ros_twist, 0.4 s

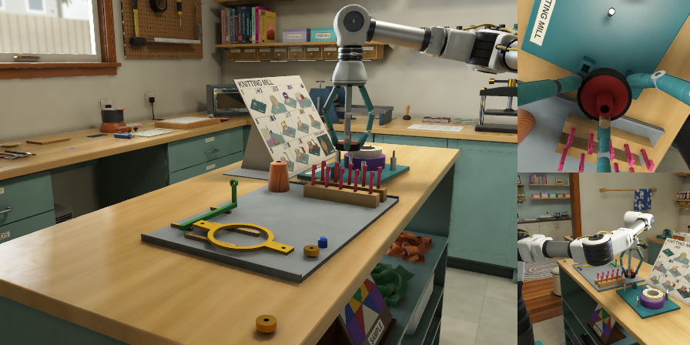R 539 -387 110, -1 2 -100, -95 32 1, 54, tips 0 -32 199, 29 17 199, -29 17 199. Camera 278 780 311, 39 -89 -23, -92 -40 -1

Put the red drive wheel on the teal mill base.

twist: {linear: {x: 0.016, y: -0.152, z: -0.038}, angular: {x: -0.01, y: 0.01, z: -0.70}}
gripper: {position: 0.039}
thumb: {thumb_x: 0.000, thumb_y: -0.003, thumb_z: 0.002}
index: {index_x: -0.002, index_y: 0.003, index_z: 0.000}
middle: {middle_x: 0.003, middle_y: 0.003, middle_z: 0.000}
